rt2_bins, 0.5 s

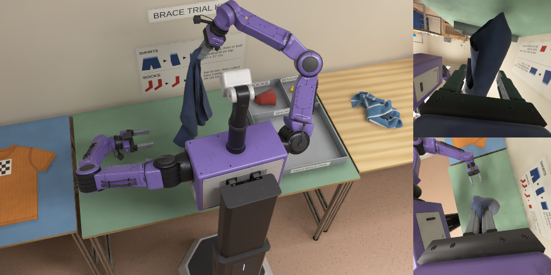R 433 14 630, 7 49 -87, 99 -15 0, 8. L 425 261 201, -1 -99 -14, 100 -1 0, 69. Base. Camera -767 381 1770, 57 -19 -80, -30 -95 1

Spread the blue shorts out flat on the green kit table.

0 127 128 127 126 130 71 232 128 128 128 128 128 128 68 128 128 128
